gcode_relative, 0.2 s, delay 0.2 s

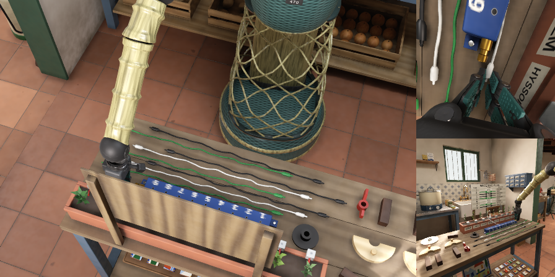R 896 -476 823, 6 -4 -100, 99 -15 7, 11. Base. Camera 1556 -59 2308, -51 -10 -85, -18 98 0

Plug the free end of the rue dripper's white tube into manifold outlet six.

G91 G1 X-7.3 Y-18.6 Z-0.8 A0.3 B1.1 C0.0 S0.4
